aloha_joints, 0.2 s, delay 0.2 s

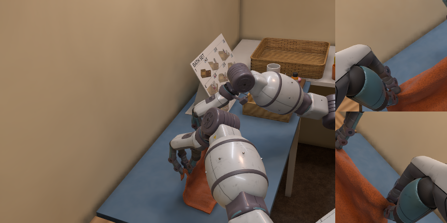R joints 47 25 -24 110 30 -82 12, 722 -121 925, 6 3 -100, 92 37 7, 1, tips 20 43 154, 27 64 155, 6 63 154. L joints 67 38 -58 112 26 -80 55, 721 85 925, 7 0 -100, -99 9 -7, 0, tips 20 -47 154, 34 -61 154, 6 -64 155. Torso joints 500. Camera 343 943 1693, 38 -77 -50, -91 -40 -8
[1.169, 0.656, -1.004, 1.956, 0.453, -1.397, 0.953, 0.00, 0.020, -0.047, 0.154, 0.034, -0.061, 0.154, 0.006, -0.064, 0.155, 0.824, 0.441, -0.426, 1.928, 0.526, -1.423, 0.212, 0.01, 0.020, 0.043, 0.154, 0.027, 0.064, 0.155, 0.006, 0.063, 0.154, 0.500]

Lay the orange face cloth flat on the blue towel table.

[1.182, 0.594, -1.012, 1.783, 0.479, -1.324, 0.884, 0.00, 0.024, -0.074, 0.144, 0.029, -0.046, 0.148, 0.007, -0.056, 0.150, 0.881, 0.406, -0.457, 1.747, 0.543, -1.358, 0.138, 0.00, 0.024, 0.070, 0.144, 0.029, 0.046, 0.148, 0.007, 0.056, 0.151, 0.500]
